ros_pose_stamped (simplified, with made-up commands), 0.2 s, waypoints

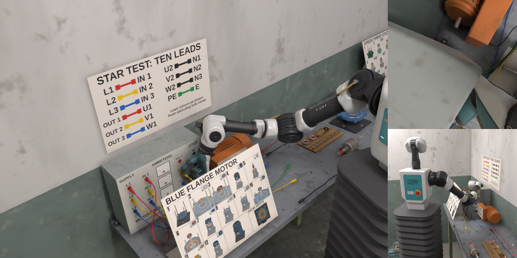R 599 -404 151, 89 5 -45, -44 -15 -89, 0, tips 16 37 106, 19 55 109, 7 45 63, -10 43 55, -22 42 50. Base. Camera 782 649 1004, -19 -83 -52, -96 28 -9
pose: {position: {x: 0.5985, y: -0.4037, z: 0.1510}, orientation: {x: -0.654, y: 0.545, z: -0.384, w: 0.358}}
gripper: {position: 0.0000}
thumb: {thumb_x: 0.0161, thumb_y: 0.0366, thumb_z: 0.1062}
index: {index_x: 0.0188, index_y: 0.0551, index_z: 0.1089}
middle: {middle_x: 0.0068, middle_y: 0.0453, middle_z: 0.0628}
ring: {ring_x: -0.0099, ring_y: 0.0433, ring_z: 0.0553}
little: {little_x: -0.0218, little_y: 0.0417, little_z: 0.0505}
base: {forward: 0.0000, left: 0.0000, turn_left: 0.000}

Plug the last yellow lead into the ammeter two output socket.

pose: {position: {x: 0.6021, y: -0.4149, z: 0.1526}, orientation: {x: -0.657, y: 0.541, z: -0.389, w: 0.354}}
gripper: {position: 0.0002}
thumb: {thumb_x: 0.0208, thumb_y: 0.0568, thumb_z: 0.0927}
index: {index_x: 0.0229, index_y: 0.0356, index_z: 0.0936}
middle: {middle_x: 0.0068, middle_y: 0.0453, middle_z: 0.0629}
ring: {ring_x: -0.0103, ring_y: 0.0427, ring_z: 0.0555}
little: {little_x: -0.0214, little_y: 0.0421, little_z: 0.0502}
base: {forward: 0.0003, left: 0.0001, turn_left: 0.000}
